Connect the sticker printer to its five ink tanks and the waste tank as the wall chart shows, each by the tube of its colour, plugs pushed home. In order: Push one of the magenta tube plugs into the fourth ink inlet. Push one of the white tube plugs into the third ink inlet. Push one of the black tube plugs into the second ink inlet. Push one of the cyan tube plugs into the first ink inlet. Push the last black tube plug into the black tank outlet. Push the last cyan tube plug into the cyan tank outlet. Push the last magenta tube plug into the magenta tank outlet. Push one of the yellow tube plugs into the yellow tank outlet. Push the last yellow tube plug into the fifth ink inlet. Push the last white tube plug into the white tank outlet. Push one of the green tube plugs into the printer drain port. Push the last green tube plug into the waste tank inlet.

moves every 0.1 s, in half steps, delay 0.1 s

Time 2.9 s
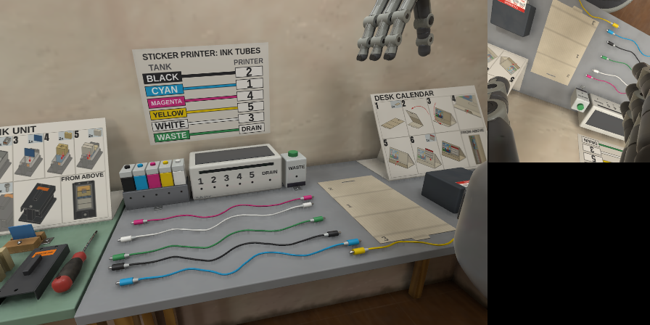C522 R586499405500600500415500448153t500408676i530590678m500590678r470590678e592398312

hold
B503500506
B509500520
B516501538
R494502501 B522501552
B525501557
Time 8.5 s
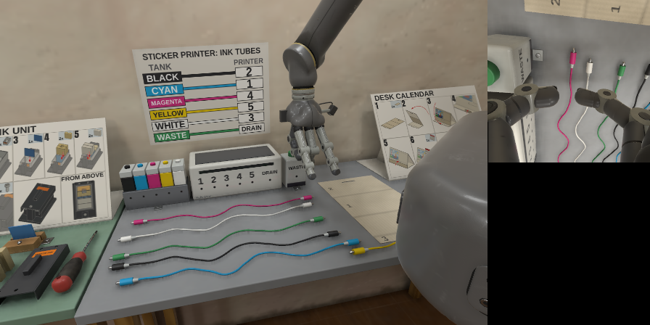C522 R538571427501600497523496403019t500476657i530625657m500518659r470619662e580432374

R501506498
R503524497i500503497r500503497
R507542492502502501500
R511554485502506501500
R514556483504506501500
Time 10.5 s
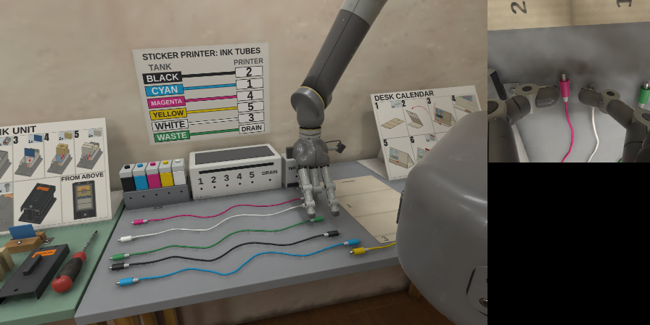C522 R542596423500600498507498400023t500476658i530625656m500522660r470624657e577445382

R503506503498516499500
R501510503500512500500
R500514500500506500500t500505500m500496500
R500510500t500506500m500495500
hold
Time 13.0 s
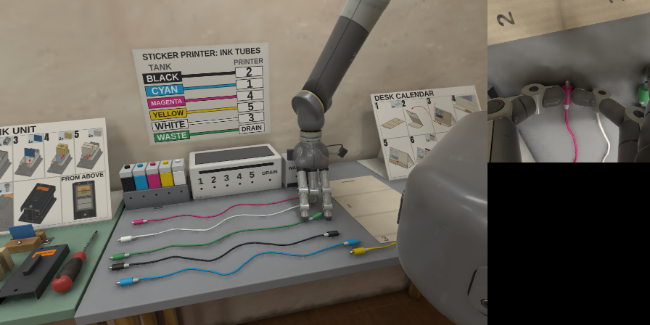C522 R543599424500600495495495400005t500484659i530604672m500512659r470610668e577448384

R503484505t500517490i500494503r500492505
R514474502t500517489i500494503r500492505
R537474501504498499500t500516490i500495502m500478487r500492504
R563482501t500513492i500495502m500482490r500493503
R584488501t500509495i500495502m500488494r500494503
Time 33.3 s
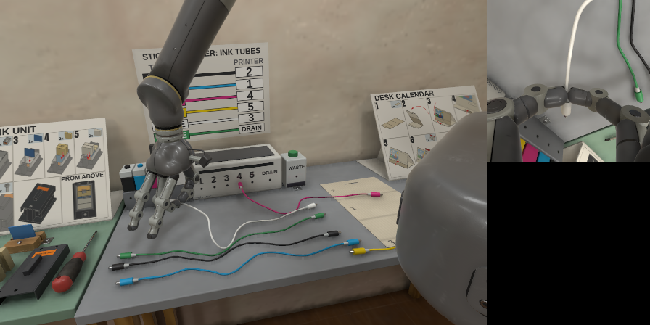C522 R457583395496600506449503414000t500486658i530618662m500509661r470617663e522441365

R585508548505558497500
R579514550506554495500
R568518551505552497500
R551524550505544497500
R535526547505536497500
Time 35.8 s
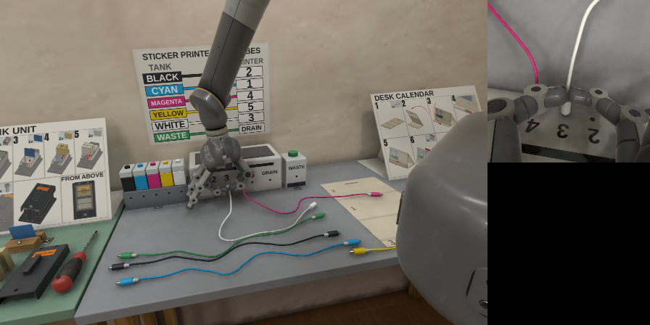C522 R483591425508599509403510477000t500486658i530617663m500508660r470617663e524449371

R497498510500498500500
R495496509500494500500t500504498i500498501m500493496r500499501
R494496511500492500500t500505498r500498502
R494496511500490500500i500497502m500492495r500497502
R494496513502490501500
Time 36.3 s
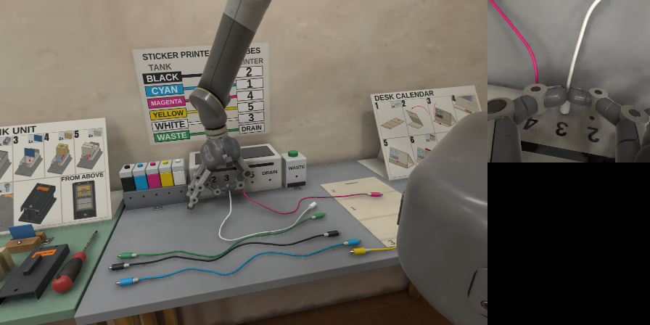C522 R483591426509599509404511473000t500486658i530615665m500508660r470616664e524450372

R493494515501492503500t500507496i500497502m500490494r500497502
R493494517
R494494519i500497502m500489494r500497502
Rt500508495i500497502m500488493r500497502
R494494513
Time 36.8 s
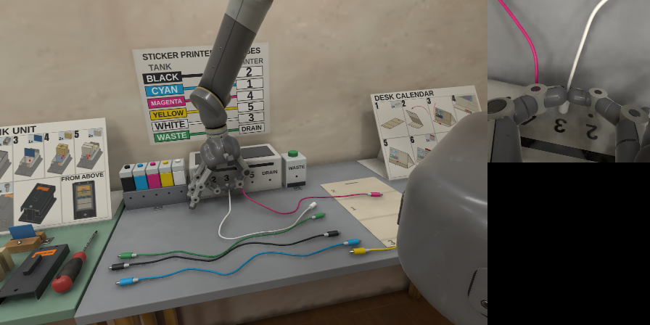C522 R482591427508599509405510469000t500486659i530612667m500508660r470612667e525450373

Rt500510494i500497502m500487492r500497502
hold
Ri500497502m500485491r500497502
R493494515
Rt500512493i500497502m500484490r500497502
Ri500497502r500497502
R498496508502498501500t500509494i500501499m500488492r500501499
R502498501500500500500t500501497i500511493m500500496r500511493
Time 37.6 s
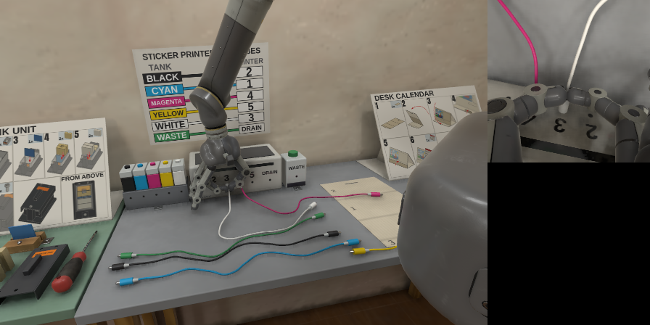C522 R482591427508599509405510469000t500486659i530606671m500507660r470606671e525451373

R503500499t500494499i500516489m500510499r500516489
Rt500492499i500515489m500512500r500515489
Rt500491500i500510492m500512502
Rt500495500m500506501r500505496
R500498500t500498500i500502498m500502500
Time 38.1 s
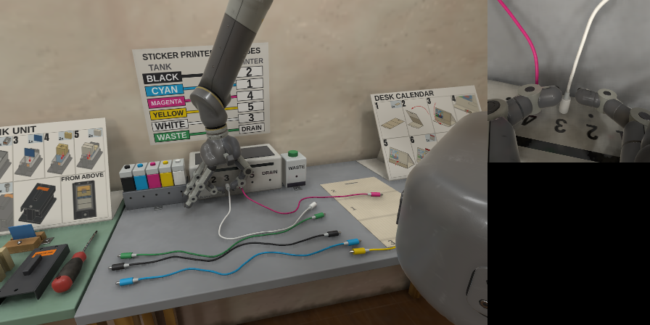C522 R482591427508599509405510469018t500478658i530624658m500519660r470622659e525450373

R501484492500502500500
R502466480500506500500i500501499
R515452467499518502500i500503497
R530446459499532502500
R550448447497544503500
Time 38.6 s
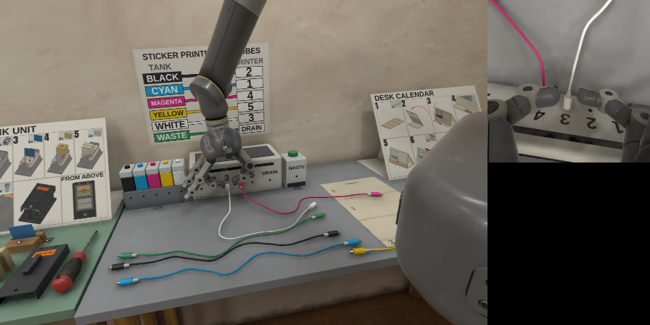C522 R485583422507599508403509479019t500477658i530623659m500520660r470625657e526443369

R567456435497554503500t500501500
R581470429497560503500
R591482424496562505500
R594492423496562505500
R595498425497562503500
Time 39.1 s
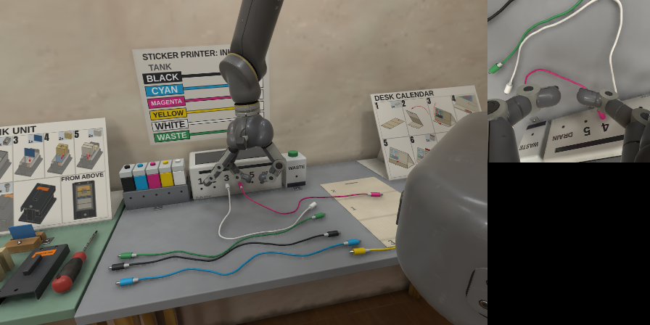C522 R506574403505600503405504532019t500478658i530623659m500520660r470625657e535424358

R593500433499562504500
R590500440499562504500
R590500449501562504500
R587500458501562504500
R578500466501558504500
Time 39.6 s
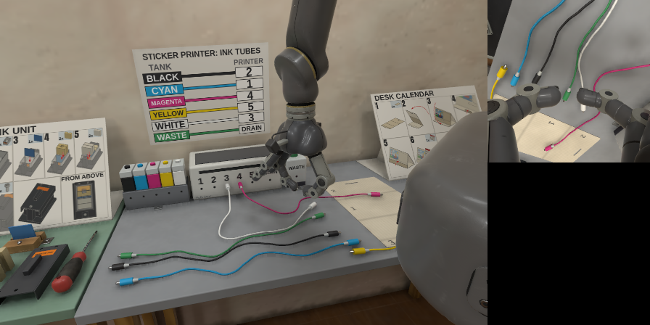C522 R531574386501600501441500581019t500478658i530622659m500520660r470625657e545414351

R571500474501556503500
R556500482502550501500
R542500488502542501500
R527500494502532501500
R514500496502524501500
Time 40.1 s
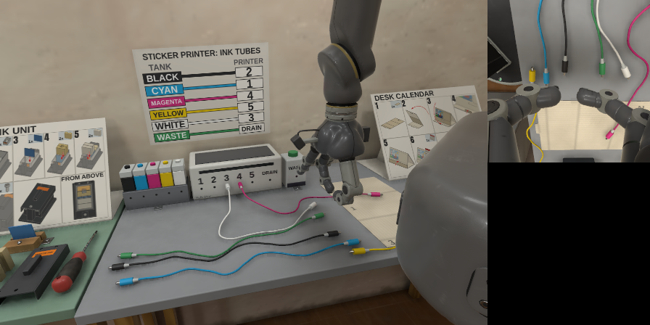C522 R547574381500600503485497599019t500478658i530622659m500520660r470625657e553411349

R505500497500514500500
R501500498500504500500
hold
hold
R496522501500498500500
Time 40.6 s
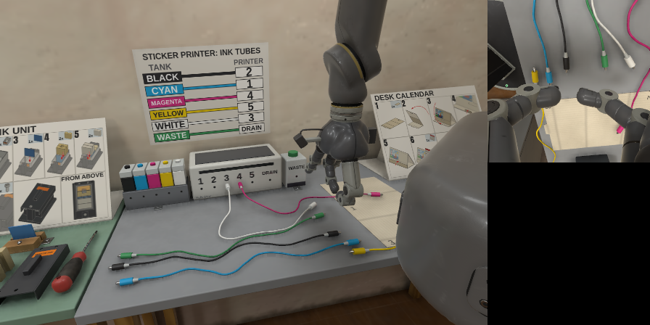C522 R548574381500600504494496600019t500478658i530622659m500520660r470625657e554410348

R488544498500494500500
R478556497500490500500
R471558497500488500500
R474560496500490500500
R480558498500492500500
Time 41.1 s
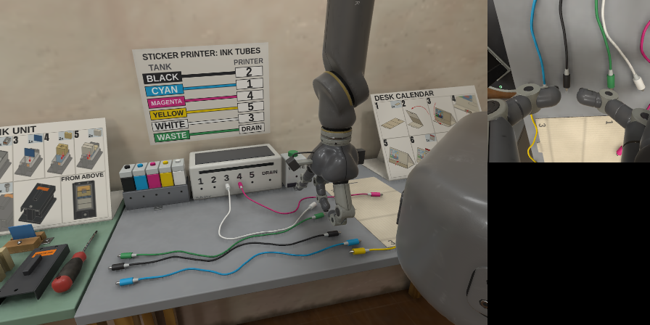C522 R543587380500600503486497599019t500478658i530622659m500520660r470625657e549419359

R490550499
R496540499
R501530498
R501520498t500504500i500502498m500496500
R500512500m500495500
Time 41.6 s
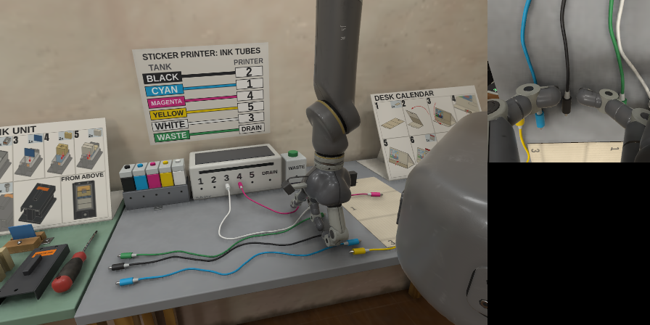C522 R541599380500600503484497599018t500478658i530622659m500520660r470625657e544431369

R500506500t500504500
Rt500504500m500495500
Rm500495500
Rt500503500m500495500
Rt500504500m500495500
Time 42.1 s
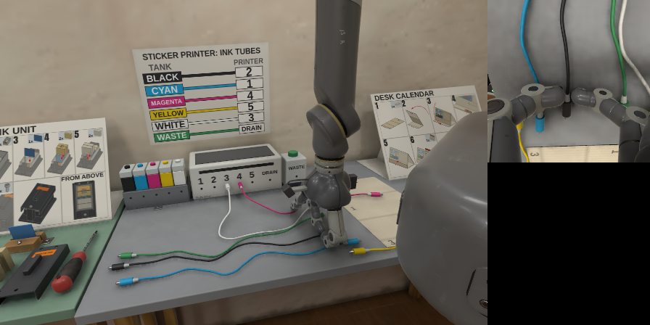C522 R541600380500600504484496599006t500484658i530621660m500512660r470626656e544432370

Rt500504500m500495500
Rt500504500m500495500
Rt500500499m500499499
Rt500503498i500502498m500494497r500497503
Rt500504498i500500499r500495504
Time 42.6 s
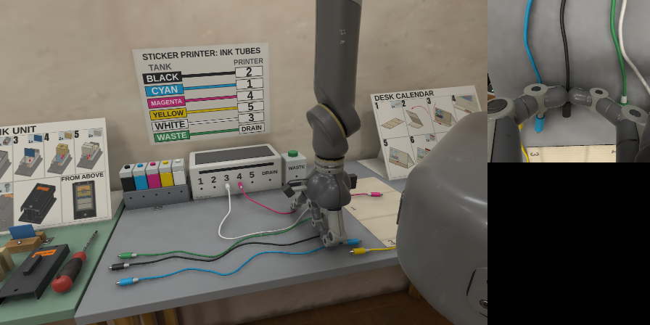C522 R541600380500600504484496599000t500486658i530621660m500509661r470626656e544432370

Ri500499500
R500502500
Rr500493505
R500500500498498499500r500494505
R501490498i500504497m500494497r500495504
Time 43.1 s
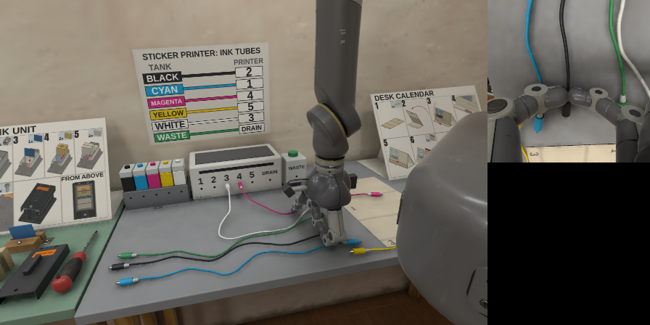C522 R541599380500600505484495599000t500487658i530616664m500509661r470622659e544432370

R499478497498496499500
R494460500496488499500r500497503
R484448505497476497500
R465446512497464497500
R446452518497454495500
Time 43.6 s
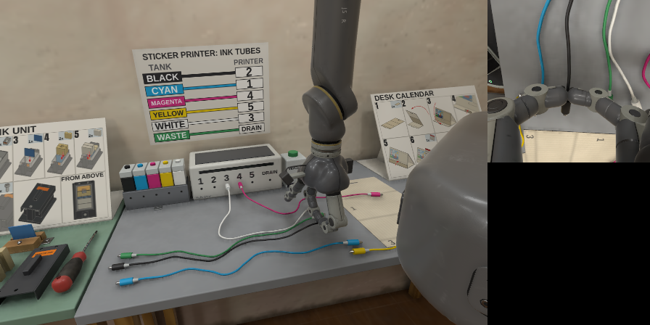C522 R539590380500600503470497596000t500487658i530620661m500508661r470617663e543425363

R428462530496446492500
R413474535496442492500r500501499
R403488541498440493500
R400496544500440494500
R399500546500440494500r500499500
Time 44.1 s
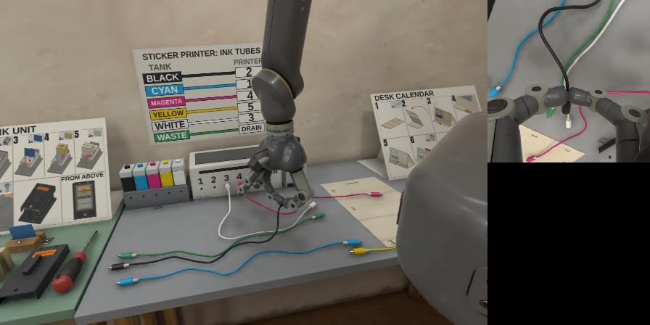C522 R516582389505600502426502567000t500487658i530620661m500508661r470617663e533422354

R400502550500438494500
R400504552502438494500
R403508555504442495500
R408514557506444495500
R419520558506446495500
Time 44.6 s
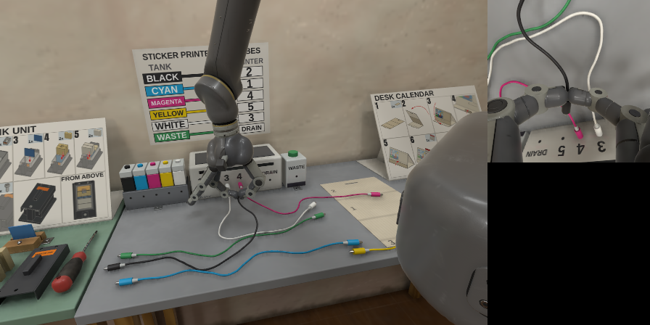C522 R489584404509599507401508515000t500487658i530620661m500508661r470616663e522432357

R436524555505454497500
R455526549504462499500
R473526540502472501500
R487522529502482501500
R495512515
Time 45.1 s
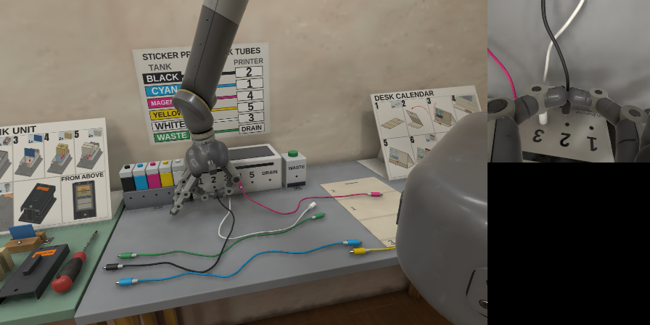C522 R475590417508599513403511478000t500487658i530620661m500508661r470616663e516446364

R497502503
Ri500499501r500499501
Ri500498501r500498502
R502500501502500501500r500497503
R501498504i500499501
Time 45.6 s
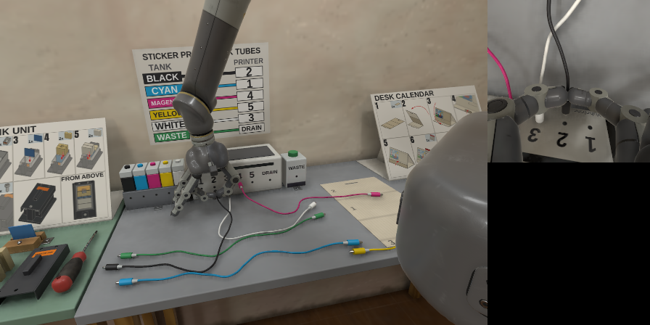C522 R475591418508599514403511476000t500487658i530618663m500508661r470615664e516448365

R498496508502498501500i500495504r500498502
R498496512
R498496512502498501500i500498501
R499496510i500500499r500501499
R499496510i500499500r500502498
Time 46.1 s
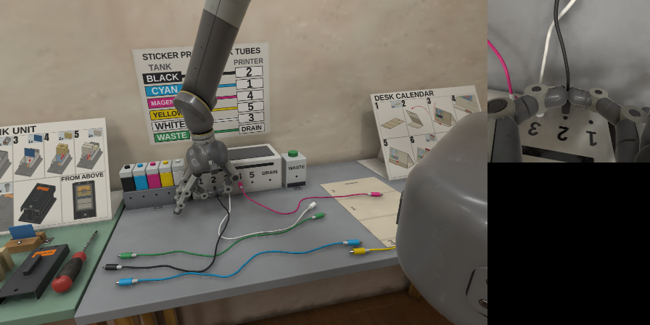C522 R474590420507599515404511475000t500487658i530614666m500508661r470613667e516447365

R497500510
R498502508i500498502r500499500
R499504508502500501500
R499504508
R499502510r500499501
